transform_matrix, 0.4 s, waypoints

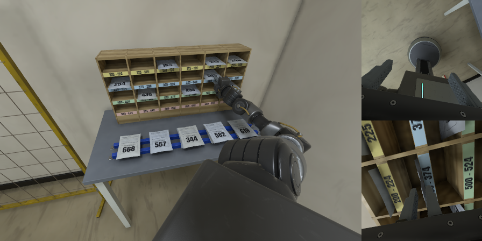R 388 -892 1027, 72 -70 0, 0 0 -100, 17. L 301 119 1289, 0 0 -100, 0 -100 0, 110. Base. Head -57 39. Camera 98 -72 1401, 43 -65 -63, -83 -55 0
right matrix: -0.696 0.000 0.718 0.388 -0.718 -0.004 -0.696 -0.892 0.003 -1.000 0.002 1.027; gripper: 0.017
left matrix: 1.000 0.001 -0.001 0.301 0.001 -1.000 -0.001 0.119 -0.001 0.001 -1.000 1.289; gripper: 0.110
base: 0.000 0.000 0.000
head: -0.986 0.680

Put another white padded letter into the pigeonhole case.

right matrix: -0.696 0.001 0.718 0.293 -0.718 -0.004 -0.696 -0.782 0.002 -1.000 0.003 0.976
left matrix: 1.000 0.001 0.000 0.300 0.001 -1.000 -0.002 0.119 0.000 0.002 -1.000 1.289
